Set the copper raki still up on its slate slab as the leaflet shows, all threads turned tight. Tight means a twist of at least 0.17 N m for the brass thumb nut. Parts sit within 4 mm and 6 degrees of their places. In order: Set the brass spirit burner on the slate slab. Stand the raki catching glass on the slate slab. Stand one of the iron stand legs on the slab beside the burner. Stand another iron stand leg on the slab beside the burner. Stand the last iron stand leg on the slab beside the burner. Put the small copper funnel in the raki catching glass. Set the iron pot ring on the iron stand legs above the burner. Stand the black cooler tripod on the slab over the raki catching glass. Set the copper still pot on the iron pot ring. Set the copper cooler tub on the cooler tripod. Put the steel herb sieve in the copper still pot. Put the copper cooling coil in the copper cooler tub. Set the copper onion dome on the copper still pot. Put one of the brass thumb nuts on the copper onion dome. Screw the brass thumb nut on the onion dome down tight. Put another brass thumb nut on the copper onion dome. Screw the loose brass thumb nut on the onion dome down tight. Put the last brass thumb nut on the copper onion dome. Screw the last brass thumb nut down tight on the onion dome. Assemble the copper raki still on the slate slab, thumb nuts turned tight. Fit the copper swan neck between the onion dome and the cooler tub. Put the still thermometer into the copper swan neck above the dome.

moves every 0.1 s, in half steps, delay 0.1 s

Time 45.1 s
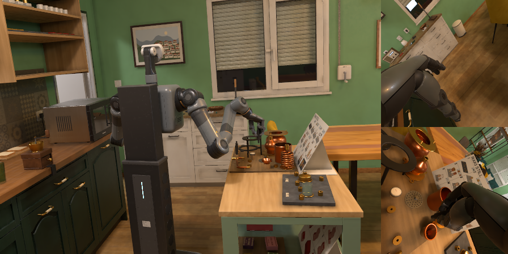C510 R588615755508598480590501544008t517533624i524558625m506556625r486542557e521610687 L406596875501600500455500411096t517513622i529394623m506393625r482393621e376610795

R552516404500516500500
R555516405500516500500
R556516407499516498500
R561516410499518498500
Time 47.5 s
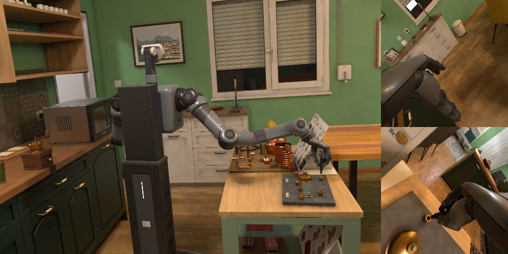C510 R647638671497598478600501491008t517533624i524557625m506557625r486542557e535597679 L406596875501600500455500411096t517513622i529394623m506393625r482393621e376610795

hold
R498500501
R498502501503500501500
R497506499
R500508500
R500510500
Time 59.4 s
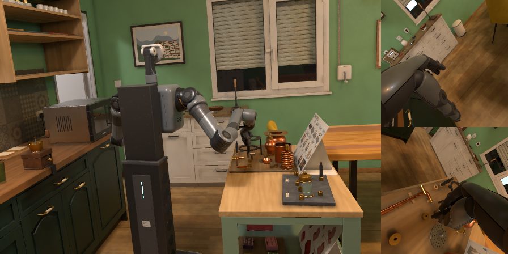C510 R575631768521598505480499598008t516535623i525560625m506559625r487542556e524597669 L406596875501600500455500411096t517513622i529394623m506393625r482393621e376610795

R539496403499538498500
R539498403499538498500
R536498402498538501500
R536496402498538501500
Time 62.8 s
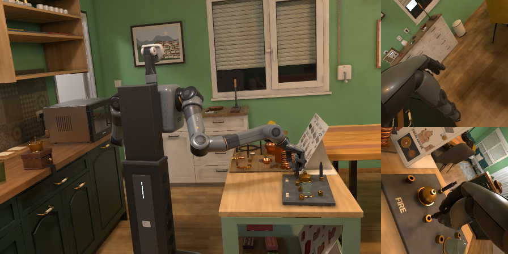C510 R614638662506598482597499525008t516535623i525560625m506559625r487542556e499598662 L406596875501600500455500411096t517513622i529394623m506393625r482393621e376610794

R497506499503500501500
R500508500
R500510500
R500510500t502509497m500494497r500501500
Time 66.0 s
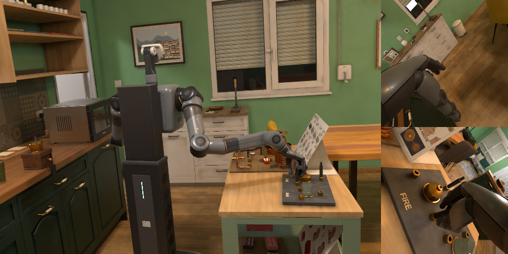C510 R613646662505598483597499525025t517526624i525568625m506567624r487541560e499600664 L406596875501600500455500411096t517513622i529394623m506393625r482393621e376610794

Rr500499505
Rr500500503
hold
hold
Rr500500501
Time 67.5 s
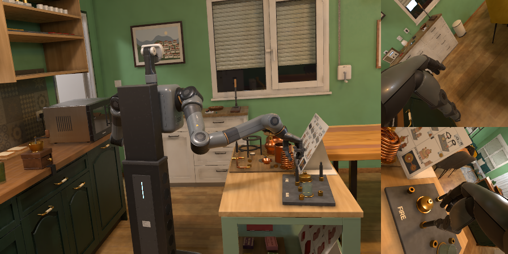C510 R612625670507598483595499532028t517525624i526570625m506569624r487540567e500594659 L406596874501600500455500411096t517513622i529394623m506393625r482393621e376610794

R489498610500482500500
R487502611500484500500
R487502609500484500500
R487500609500484500500
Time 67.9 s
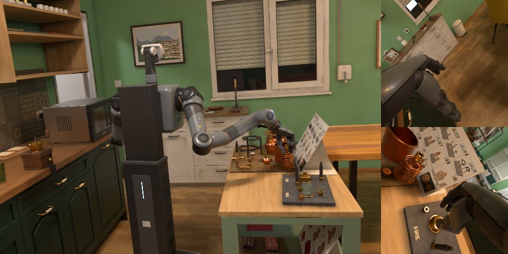C510 R610623693509598483590499544028t517525624i526570625m506569624r487540567e503597661 L406596875501600500455500411096t517513622i529394623m506393625r482393621e376610794

R487500609500484500500
R485500610500484500500
R480500609500484500500
R478500608500482500500
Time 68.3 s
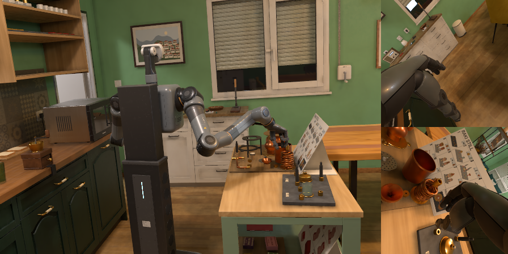C510 R607623717511598484584500554028t517525624i526570625m506569624r487540567e509600666 L406596875501600500455500411096t517513622i529394623m506393625r482393621e376610794

R473500608500482500500
R471500607500484500500
R468502605500484500500
R464500605500484500500
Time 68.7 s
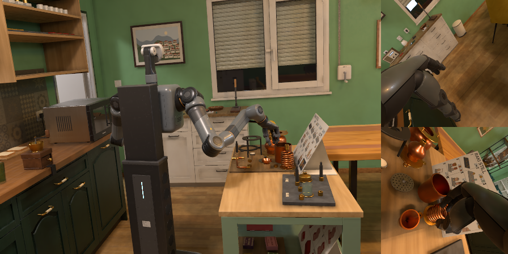C510 R602623740513598484576500564028t517525624i526570625m506569624r487540567e517603673 L406596875501600500455500411096t517513622i529394623m506393625r482393621e376610794

R459500602500484500500
R456500601500482500500
R452500601500482500500
R451500599500484500500
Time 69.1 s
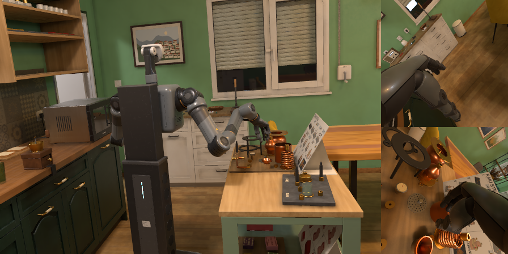C510 R594623763515598485568500573028t517525624i526570625m506569624r487540567e524606681 L406596875501600500455500411096t517513622i529394623m506393625r482393621e376610794

R448500596500484500500
R445500595500484500500
R443500595500484500500
R443500595500484500500
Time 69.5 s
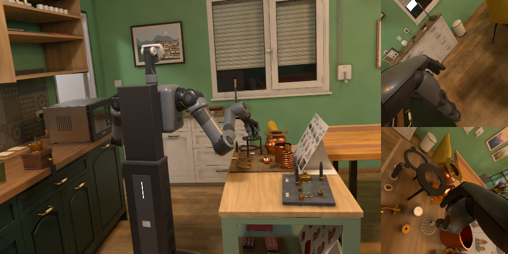C510 R583624784518598487558501581028t517525624i526570625m506569624r487540567e530608693 L406596875501600500455500411096t517513622i529394623m506393625r482393621e376610794

R443500595500484500500
R443504595501482502500
R443510595501482502500
R449520587500482500500
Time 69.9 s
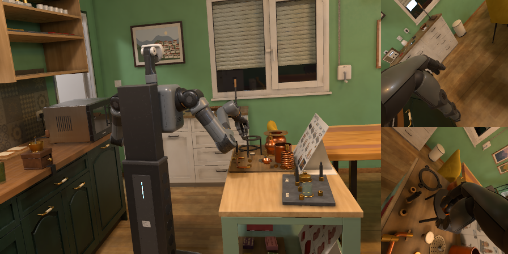C510 R570624805519597488548501588028t517525624i526570625m506569624r487540567e535610707 L406596875501600500455500411096t517513622i529394623m506393625r482393621e376610794

R463550561500484500500
R479574531502486499500
R493576509502492499500
R500560500
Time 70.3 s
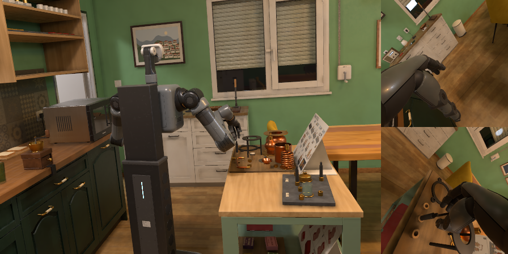C510 R562634819521597490537501593028t517525624i526570625m506569624r487540567e534611715 L406596875501600500455500411096t517513622i529394623m506393625r482393621e376610794

R501534497
hold
hold
hold
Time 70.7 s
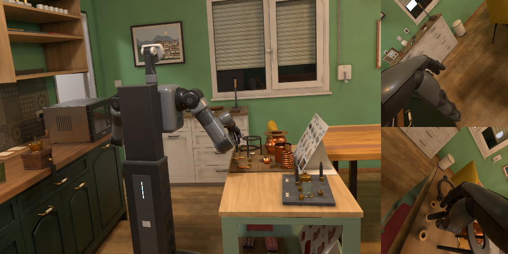C510 R562642819521597491536501593028t517525624i526570625m506569624r487540567e532612714 L406596875501600500455500411096t517513622i529394623m506393625r482393621e376610794

hold
R502514499t500504500i500496500m500497500
R502528499501498502500t500505500i499494500m500496500
R500532500t500505500m500496500
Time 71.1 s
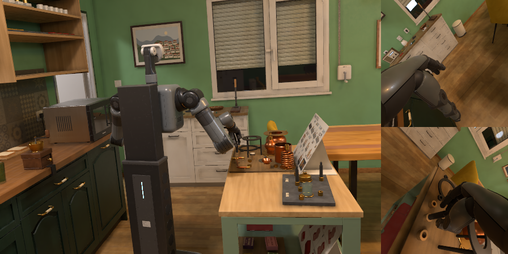C510 R562644819521597491536501593025t517526624i525568625m506568624r487540567e532612713 L406596875501600500455500411096t517513622i529394623m506393625r482393621e376610794

R500526500t500505500i499494500m500495500
R500516500t500504500i499494500m500496500
Rt500504500i499494500m500495500
Rt500505500i499493500m500495500
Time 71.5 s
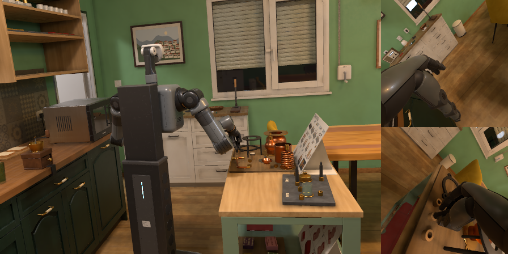C510 R562649819520598491536501593014t517531624i525560625m506563624r487540567e531612712 L406596875501600500455500411096t517513622i529394623m506393625r482393621e376610794

Rt500499500i500498499m500495500
Rm500495500
Rm500495500
Rt500506499i500497500m500500499
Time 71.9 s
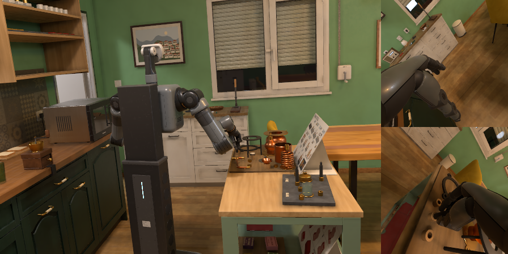C510 R562648819520598491536501593011t517530624i525558625m506557625r487540567e531612712 L406596875501600500455500411096t517513622i529394623m506393625r482393621e376610794

Rt500511498i500495499m500500499r500500498
Rt500509498i500496499r500500497
Ri500495499m500498499
Rt501508498m500496499r500500497
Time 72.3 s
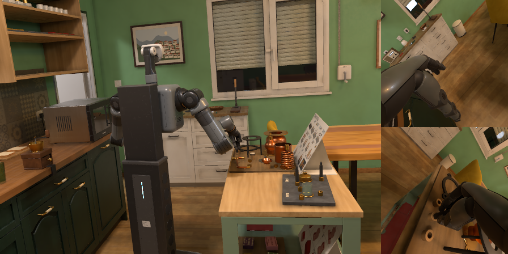C510 R562648819520598491536501593009t516533624i524558625m506558625r487540565e531612712 L406596875501600500455500411096t517513622i529394623m506393625r482393621e376610794

Ri500494498m500496498r500500497
Rr500500497
Rt502509498r500500497
Rr500500497
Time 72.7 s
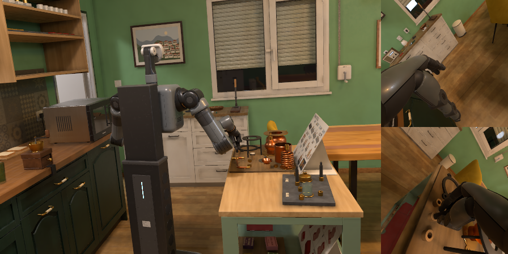C510 R562648819520598491536501593008t516532624i524557625m506557624r487540561e531612712 L406596875501600500455500411096t517513622i529394623m506393625r482393621e376610794

R500496500t502510497
R500480500r500501498
R500460500t501510497i499494498r500501498
R500442500498504501500t501510497i499493498
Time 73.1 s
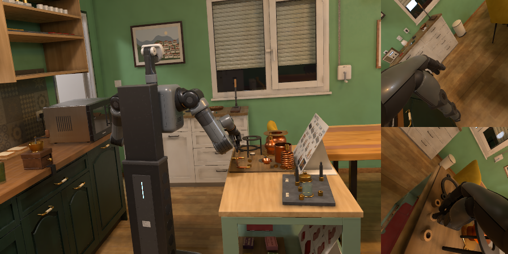C510 R562646819520598492536501593008t517533624i524558625m506558624r487541558e531612713 L406596875501600500455500411096t517513622i529394623m506393625r482393621e376610794

R500428500498508501500t501511497r500501499
R501412497500512500500
R504400492500516500500m500496498r500502499
R514406469500520500500i499492497
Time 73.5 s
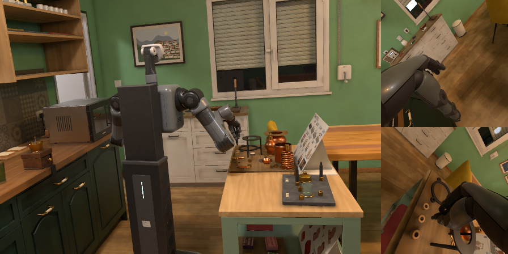C510 R562632819520598490540501591008t517533624i524557625m506558624r487542557e534611716 L406596875501600500455500411096t517513622i529394623m506393625r482393621e376610794

R528422443500522500500
R539448422498520501500
R545470409498520501500
R548486406500518500500
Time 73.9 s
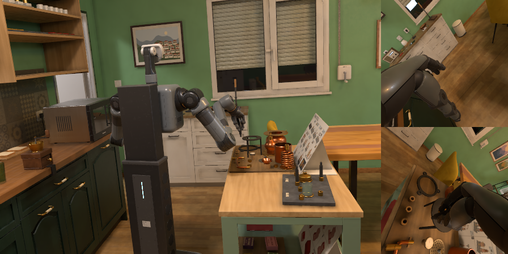C510 R569615806517598487555501584008t517533624i524557625m506558624r486543556e535610715 L406596875501600500455500411096t517513622i529394623m506393625r482393621e376610794

R545494413499516498500
R532500435497512499500e493496451
R520502456498508501500
R520502461500506500500
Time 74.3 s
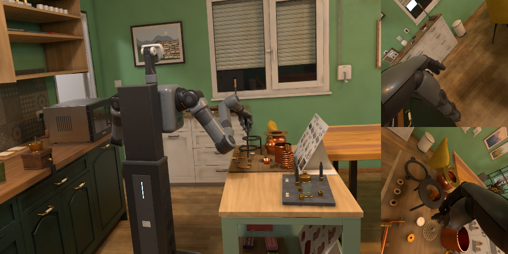C510 R577614790516598485563501578008t516533624i524557625m506558624r486543556e533610703 L406596875501600500455500411096t517513622i529394623m506393625r482393621e376610794

R523502453499508498500
R533502433498512501500
R543504414498514501500
R548506404500516500500
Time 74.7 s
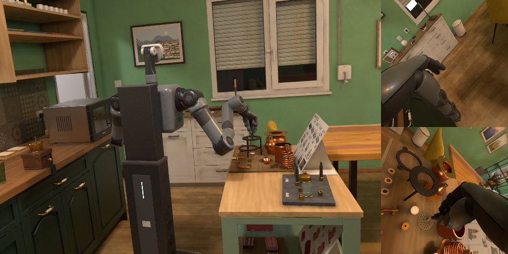C510 R583614777515598484569502573008t516533624i524557625m506558624r486543556e530609696 L406596875501600500455500411096t517513622i529394623m506393625r482393621e376610794

R549504401499516498500
R547504402500516500500
R548504404500516500500
R548506404499516498500
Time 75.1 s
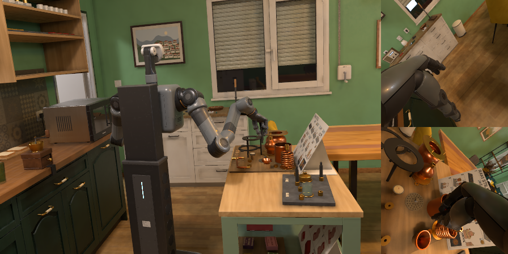C510 R593615756512598483577501564008t516533624i524557625m506558624r486543556e523608685 L406596875501600500455500411096t517513622i529394623m506393625r482393621e376610794

R550506403499516498500
R549504401498516501500
R547504402498516501500
R548504404499516498500e488486474
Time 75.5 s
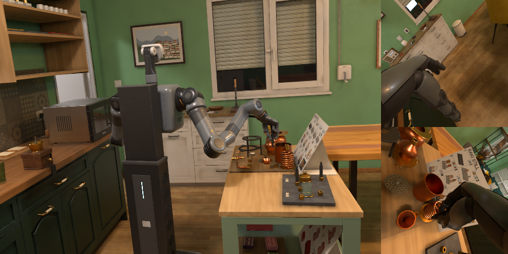C510 R603617737511598481583502556008t516533624i524557625m506558624r486543556e518606678 L406596875501600500455500411096t517513622i529394623m506393625r482393621e376610794

R548506404499518498500e491486476
R548508404500518500500
R548510404500516500500
R548518406499518498500
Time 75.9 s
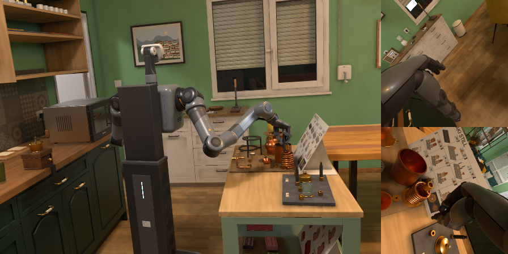C510 R614618713508598480590502543008t516533624i524557625m506558624r486543556e516604673 L406596875501600500455500411096t517513622i529394623m506393625r482393621e376610794

R546530411499520498500
R533554433500518500500
R521576458500516500500
R508576482497512499500
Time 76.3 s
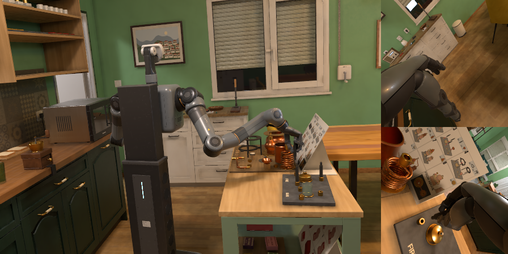C510 R622625697505598480595501532008t516533624i524557625m506558624r486543556e516603672 L406596875501600500455500411096t517513622i529394623m506393625r482393621e376610794

R501558497497508499500
R499532503
Rt502511497i499492497m500497499
hold
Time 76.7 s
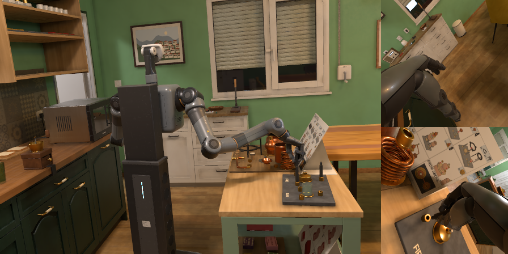C510 R623638695504598478597501526008t516533624i524557625m506558624r486543556e513606675 L406596875501600500455500411096t517513622i529394623m506393625r482393621e376610794

hold
hold
R497498503506500500500
R497498503508502499500
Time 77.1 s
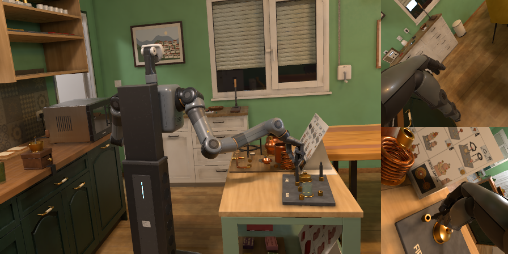C510 R623638695505598479597501526008t517533624i524557625m506558624r486543556e513606675 L406596875501600500455500411096t517513622i529394623m506393625r482393621e376610794

R496498501506502500500
R498498501
hold
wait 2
R500500500
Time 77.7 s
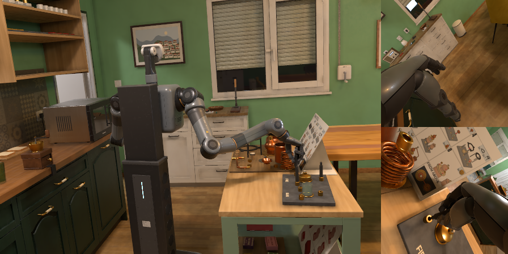C510 R623638695504598483597500525008t517533624i524557625m506558624r486543556e512607675 L406596875501600500455500411096t517513622i529394623m506393625r482393621e376610794

R500504500499498498500
R500506500
R499508498
R499510498
